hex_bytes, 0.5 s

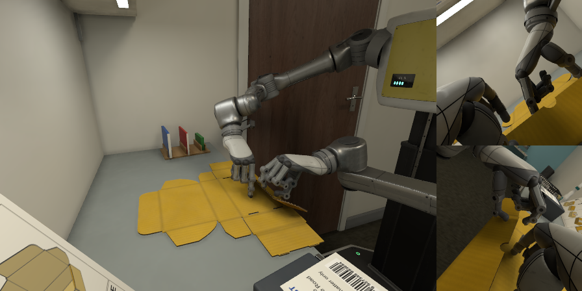R 66 328 594, -5 100 -3, 29 -2 -96, 70, tips 9 -9 132, 17 107 136, 6 47 80, -11 43 71. L 126 303 508, -61 78 -14, 76 63 15, 17, tips 16 -26 122, 18 -72 124, 7 -47 80, -11 -43 71. Base. Camera 343, -1 32 95, 100 2 0

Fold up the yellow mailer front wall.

7FB7FD8058008008007748008008008008008008008008008008008007C58A66106758C598CA7E8167717ED7F67B58028008008008008008008017FF7FD
